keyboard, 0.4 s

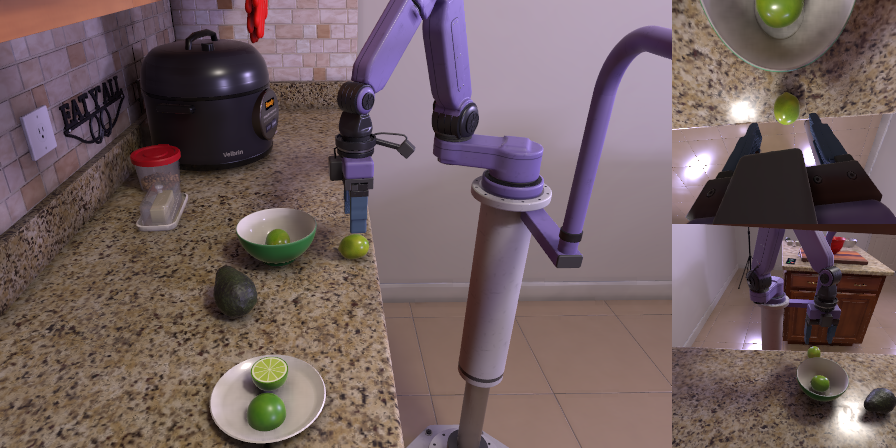R 32 423 831, 0 100 0, -11 0 99, 69. Camera 512, 0 47 88, 100 1 0

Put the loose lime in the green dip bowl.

> f32 w4 x4
